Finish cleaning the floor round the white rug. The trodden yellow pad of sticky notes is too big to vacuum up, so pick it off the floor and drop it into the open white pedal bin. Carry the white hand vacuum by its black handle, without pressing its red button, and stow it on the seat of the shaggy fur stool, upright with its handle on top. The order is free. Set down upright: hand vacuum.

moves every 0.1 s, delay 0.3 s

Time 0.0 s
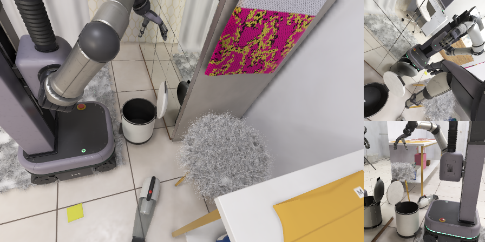C552 R490609436500600500594500533081t513490603i518589604m503590605r489590602e463572352

hold
Rm500499500
Ri498500500m500484499r500491501
Ri496500500m500463488r500464495
Ri496500500m501453468r502446473
Ri497500500m502464463r502457456
Rm501484473r502480460
Rm501496488
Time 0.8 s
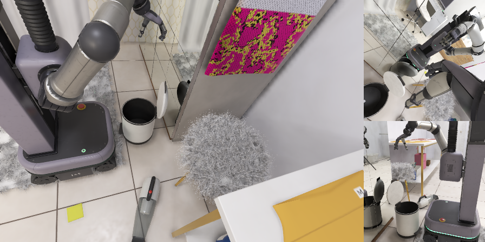C552 R490609436500600500594500533073t513490603i515589604m503562599r489566601e463572352

Rm500499494
Rt500501500m500500496r500500498
R499506497499502500500t500503501i500497501m500500497r500500499
R497515493497504499500t500515503i500486503m500500497r500500498
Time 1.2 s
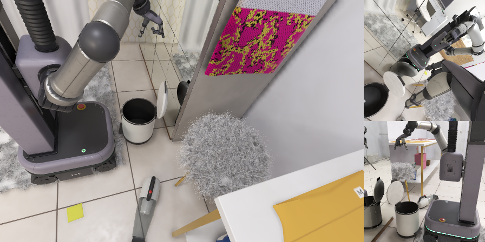C552 R490609436500600500594500533061t513490603i513589604m505537566r491534557e463572352

R496529486495508499500t500501501i500498501m500500499r500500499
R494542479493511498500
R493552474491514498500m500500501
R492557470490516498500i500502499
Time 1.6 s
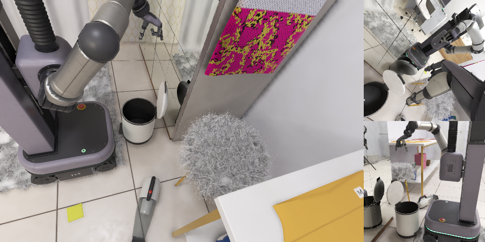C552 R489612434500600498595500530049t513497605i513581606m505537562r491534555e463572352

R492559468491517498500
R493559467491518498500
R494559466492518498500
R494559466492519498500
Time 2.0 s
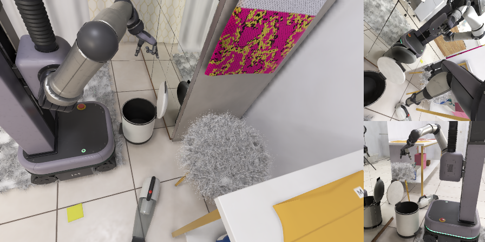C552 R487630425501599488599500514056t513492604i513585605m505537562r491534555e463572352

R494558465493519497500
R494558464494519497500
R494557463495519497500e508509526
R494557462496520497500
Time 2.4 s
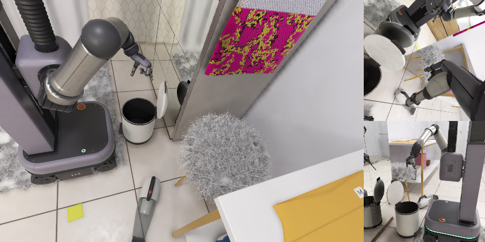C552 R485651413500598479600498492055t513492604i513583606m505537562r491534555e463573356

R494555461496520497500
R494555459497520496500
R494553458498520496500
R494553456498519495500
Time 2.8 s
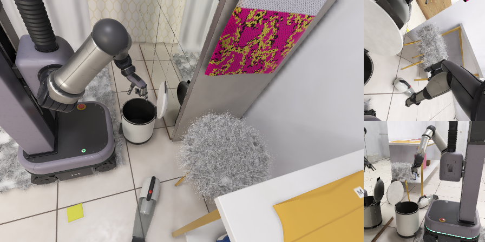C552 R482671400498596473595494469055t513492604i513583606m505537562r491534555e467576365

R494551455499519496500
R493550454499517496500
R492548453500517496500
R491547451501515496500
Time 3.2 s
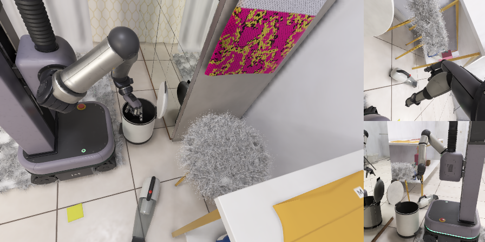C552 R480690385496596471584488448055t513492604i513583606m505537562r491534555e473584374

R489546450502514496500
R486545449503512497500
R483543449503511498500
R481542449504510498500
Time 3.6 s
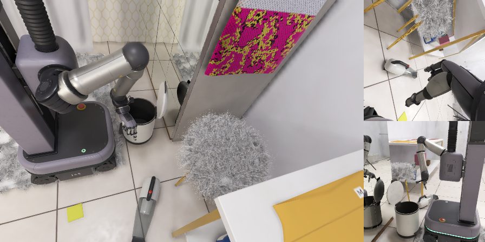C552 R477707369494596473572485432055t513492604i513583606m505537562r491534555e481597379

R478541449504509498500
R474540450505507498500
R470539451505507498500
R468538452506506498500
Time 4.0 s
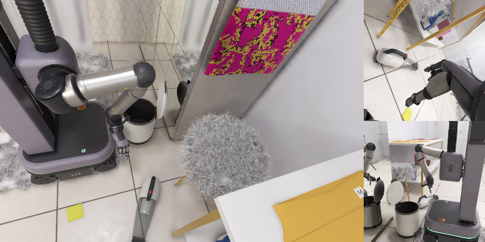C552 R471722351494597477562486423055t513492604i513583606m505537562r491534555e488614378

R466537453506506498500
R464536453506505499500
R462535454505505499500
R460535455505505499500
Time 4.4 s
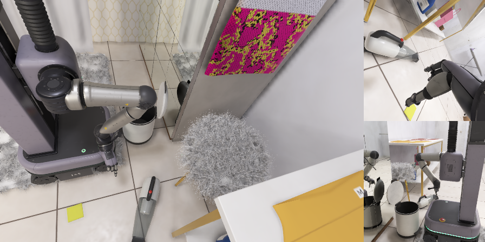C552 R461736334494599484555490417055t513492604i513583606m505537562r491534555e492635371

R458535456505505498500
R457534457505505498500
R457534458505504498500
R456534459505504498500
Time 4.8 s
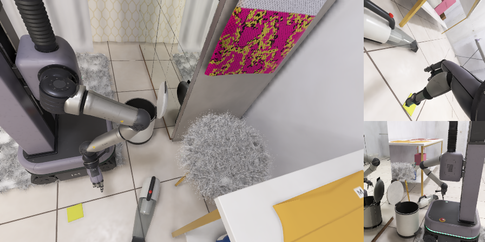C552 R448749319495599491550494413055t513492604i513583606m505537562r491534555e489656359

R456533461505504498500
R457530463504505498500
R464525469504504499500
R472519476
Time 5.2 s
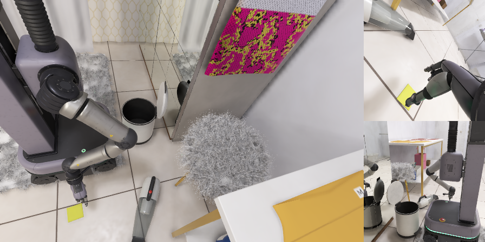C552 R432762305498600497545499411055t513492604i513583606m505537562r491534555e479673346

R482512486502502500500
hold
hold
hold
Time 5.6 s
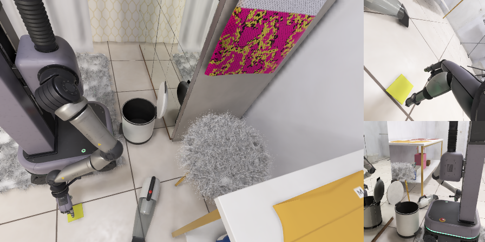C552 R420770295499600502542502409055t513492604i513583606m505537562r491534555e466684336

R500501500
R501509500
R501521500
R501536501
R501547502
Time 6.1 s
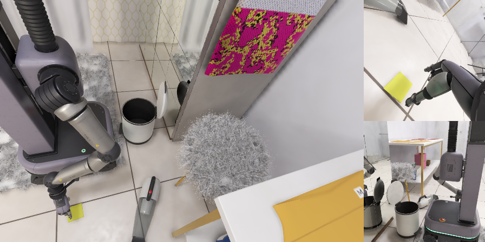C552 R419771294499600502541502409055t513492604i513583606m505537562r491534555e463685335

R502550502
R501546501
R501536501
R500525500
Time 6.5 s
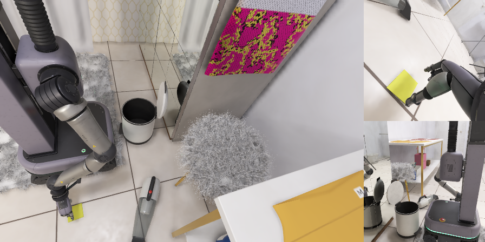C552 R419782294499600502541502409055t513492604i513583606m505537562r491534555e458689336

R500514501
hold
hold
Ri500504499
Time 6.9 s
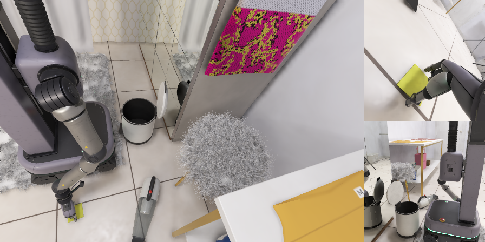C552 R420796294499600502540502409055t513492604i513583606m505537562r491534555e447694337

Ri500505499
Rt500505500i500498499
R501503499t500507499i500496499
R501505499t500506498
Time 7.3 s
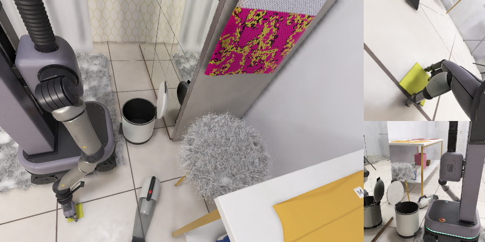C552 R420798295499600502541502409056t513492604i513585605m505537562r491534555e446695337

Rt500506494
Rt500505494i500493494
Rt500503497
Rt500497503i500491495
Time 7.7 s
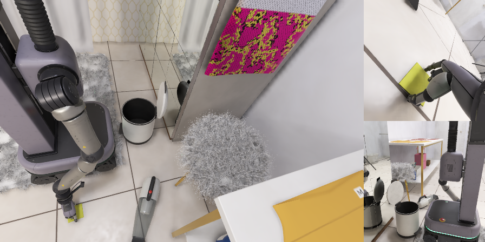C552 R420798294500600501541501409049t513499603i513583604m505537562r491534555e445695337

R499502502t500505502i500490502
Rt500509498m500500499r500500499
Rm500500498
Ri500493502r500501498
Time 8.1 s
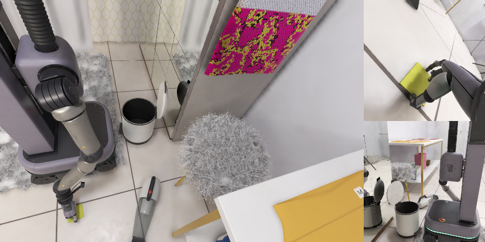C552 R420798294500600501540502409045t513501600i513579598m505537562r491534555e445695337

Rt500506498i501491502m500500498
Rt500507498i501489502
hold
Rt499509498i500487501m500500499r500500499
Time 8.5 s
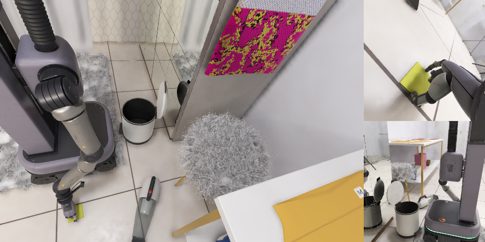C552 R420798294500600501541501409040t513505599i513579600m505537560r491534553e445695337

Rt500510498i501486501m500500498
Rt500511498i501485501r500500499
R501503501i501484501r500500499
R501502501t500513498i501483501r500500499
R501500500
R501497500t500515497i501481500m500500499r500500499
R501493500
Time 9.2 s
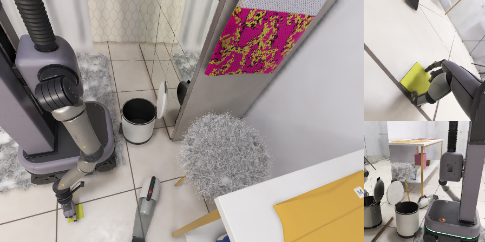C552 R419798294500600500541500409039t514506599i513578601m505537558r491535552e445695337

R501487500t500516497i501479499
R500477500t500517497i501477498
R500467500
R500458500t501518496i502475497m500500499r500501499e530486501
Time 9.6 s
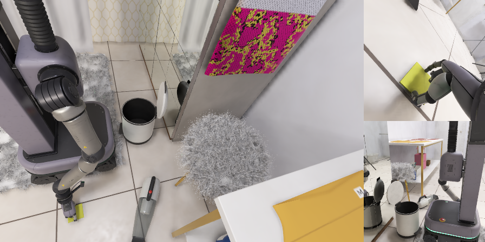C552 R420797294499600502541502409039t513506598i513579602m505537557r491534551e446695337

R500452500t501519496i503474497
R500455500t500520496i502473497
R500462500t499521495i502472496m500501499r500500499
R500476501
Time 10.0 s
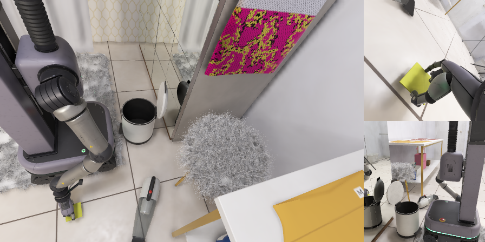C552 R420785294499600502541502409039t514507599i512579602m505537556r491535550e455691336

Rt500523494i503470496
Rt500523493i503469495m500500499r500500499
R500499500t500524492i502467494
hold
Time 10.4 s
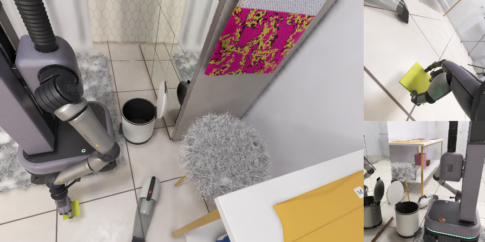C552 R420773294499600502540502409039t514507600i513579602m505538555r491535549e463686336

R500498500t500525491i502465493
R502490501499499500500t500526491i504464493m500500499
R506480504498499499500t499526490i504462492r500501499
R516469512495499498500t498527489
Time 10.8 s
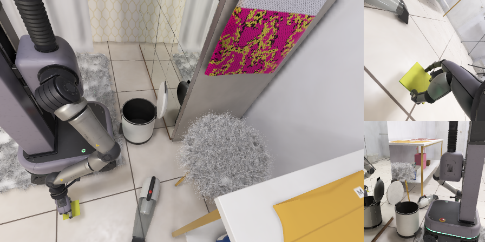C552 R420773294499600502541502409038t515508601i512580602m505537554r491535548e463686336

R527464520493499497500t499528488i503460491
R537462528492499496500
R542464533491499496500
R544465537492499496500
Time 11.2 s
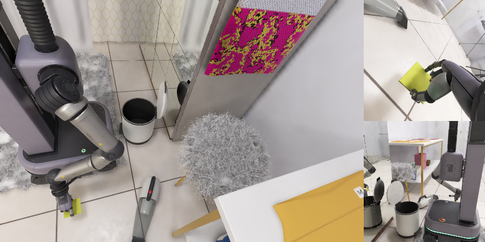C552 R423766297500600499541499409037t515509601i512580602m505537554r491536547e467683337

R544467539493500496500e531461529
R543468540495501495500
R542469542496502495500
R541469544497502496500
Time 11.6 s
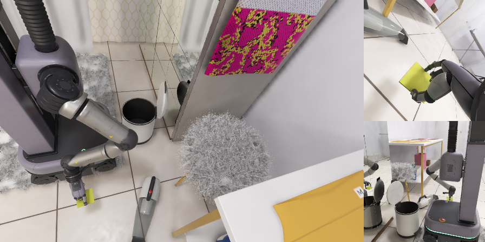C552 R437754307504599489542488410037t515510602i514580602m505537554r491536547e480672344

R539469546497501496500
R537470548
R534471550500500498500
R531473553
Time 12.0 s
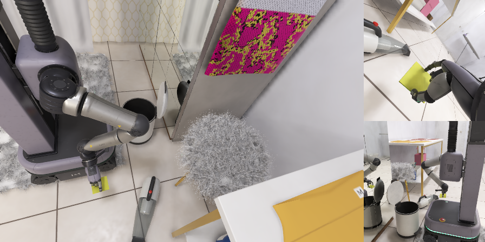C552 R452743321509598484539482410037t515510601i514581602m505537554r491536547e489657353

R527475555501499499500
R524477557501498500500
R521478559502496501500
R518480561503496501500
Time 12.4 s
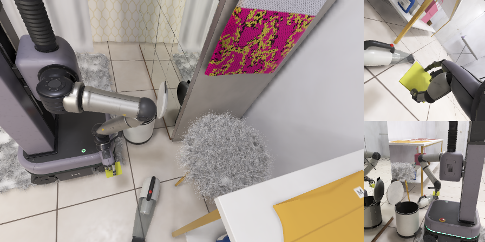C552 R464733339511598484539481410036t515510601i514581602m505537554r491536547e493640360

R516482562503495502500
R514484563503495502500
R512486564503495503500
R510488565503495503500
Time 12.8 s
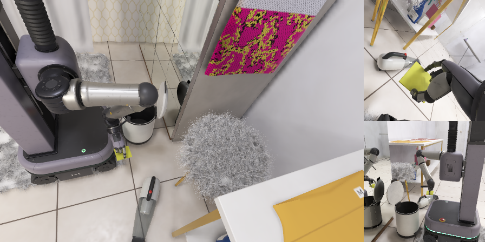C552 R472726359511599487542483411036t515510601i514581602m505537554r491536547e493627367

R509489565503495503500
R509491565504495503500
R508492565504496503500
R508495566504496504500
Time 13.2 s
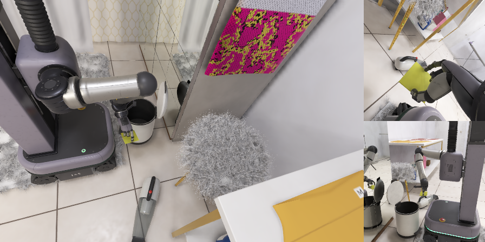C552 R476721381508599490548488413036t515510602i514581602m505537554r491536547e490622375

R507497566503496503500
R507501566503496503500
R506506564504496503500
R505515558504497503500
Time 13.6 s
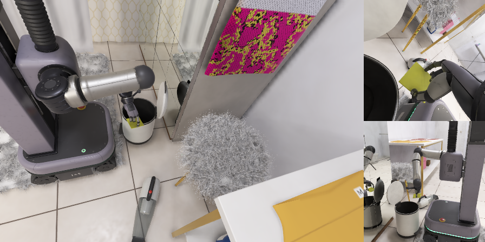C552 R479719404504600495553493415036t515510602i514581602m505537554r491536547e487621382

R504522549503497502500
R503525534502498501500
R502523519e492528509
R501516508e498520500
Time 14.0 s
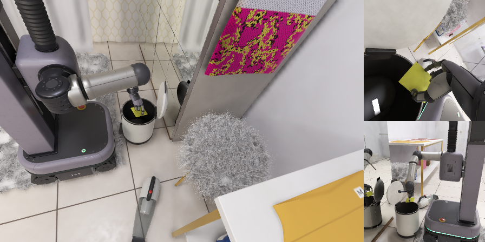C552 R482722426501600498556498417036t515510601i514581602m505537554r491536547e483627392

Re500510498
hold
hold
hold
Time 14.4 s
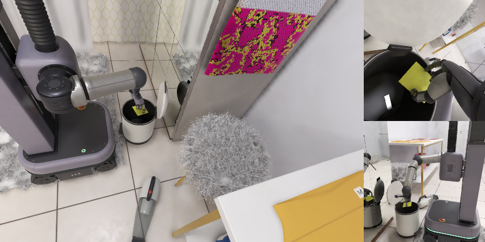C552 R483729433500600499557500418036t515510601i514581602m505537554r491536547e479636397

Rt500522490i502462493m500500499
Rt499519493i501469497m500499502
Rt498511500i501480503m500499519r500495510
Rt499494504i501498504m499513542r499501536
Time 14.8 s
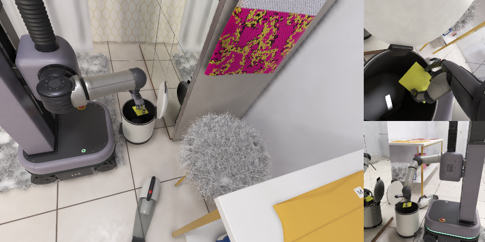C552 R483729433500600500558500418036t515510601i514581602m505537553r491536547e479637397

Rt499485503i502509501m498540547r498535554
Rt498485501i502510500m499553532r499553544
Rt499487499i502506499m500542511r499548519
Rt500493498i502503499
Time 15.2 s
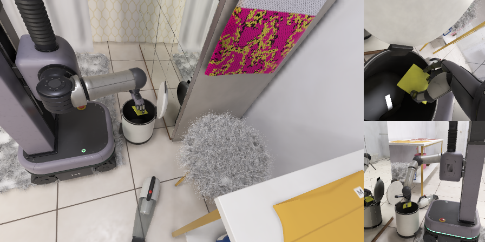C552 R483729433500600500558500418039t514507604i515577606m504539584r490531571e479637397

Rt501496499m500507499r499512498
Rr500508499
Rt500498500
R500498499t500508501i500493501m500495500r500496500
